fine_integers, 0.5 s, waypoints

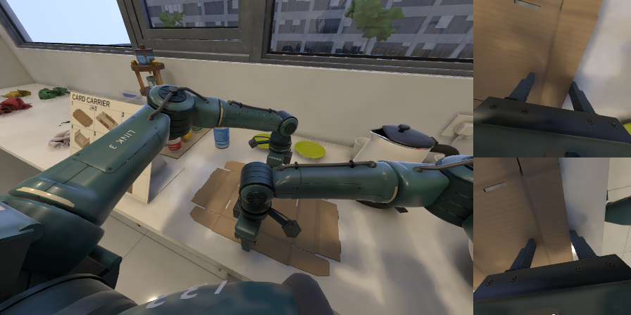R 318 63 14, 5 0 -100, -100 6 -5, 67. L 541 46 22, -5 0 -100, 100 -6 -5, 67. Base. Head 20 38. Camera 110 30 438, 73 27 -62, 35 -94 0
31779,6339,1432,-21269,22591,-526,6736,54058,4638,2247,-22654,-21290,489,6716,0,0,0,3526,6714

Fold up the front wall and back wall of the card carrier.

32375,6261,1345,-21137,22559,-735,6406,52268,4711,4126,-22264,-20783,1269,6386,-41,-10,0,3526,6713
